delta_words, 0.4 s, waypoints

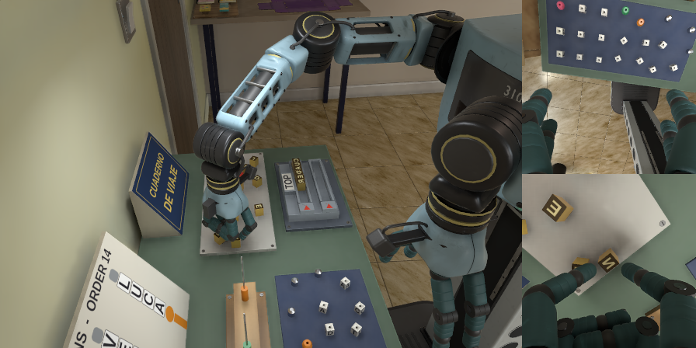R -80 583 543, 0 100 0, 81 0 -59, 24, tips 19 -20 131, 19 20 131, -19 -19 81, -19 12 105. L 191 413 284, 0 100 0, -21 0 98, 112, tips 19 66 131, 19 -66 131, -19 -66 131, -19 66 131. Base. Camera 1504, -2 62 79, 100 3 0

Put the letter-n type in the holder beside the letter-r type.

R right 11 down 3 near 4 ccw 38 close 1t500500500i500500500m500498504r500508490 L away 1 tipaway 0 B500500500
